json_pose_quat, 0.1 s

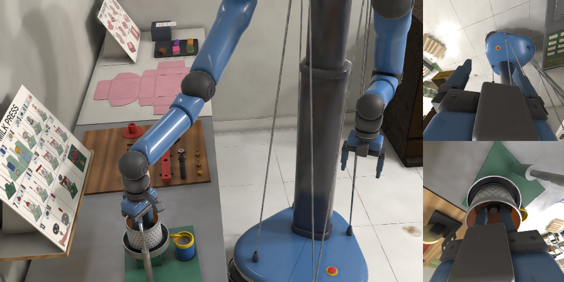R 684 -285 133, 0 0 -100, -99 16 0, 30. L 219 215 154, 0 0 -100, 0 -100 0, 94. Base. Camera 1492 370 1115, -73 -38 -57, -43 90 -5
{"right": {"position": [0.684, -0.285, 0.133], "rotation": [0.001, -0.648, 0.762, -0.001], "gripper": 0.030}, "left": {"position": [0.219, 0.215, 0.154], "rotation": [0.000, 1.000, 0.000, 0.000], "gripper": 0.094}, "base": [0.000, 0.000, 0.000]}

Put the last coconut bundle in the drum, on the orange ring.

{"right": {"position": [0.684, -0.285, 0.136]}}
